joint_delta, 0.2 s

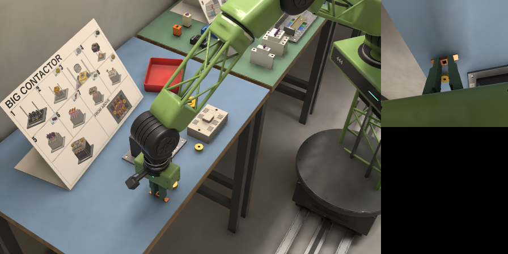R joints -18 54 77 0 49 -20, 979 294 4, 0 0 -100, 62 -79 0, 15. Torso joints 630. Base. Camera 1154 1017 1024, -24 -66 -71, -94 34 1

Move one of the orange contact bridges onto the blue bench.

R500500500500500500515 B500500500
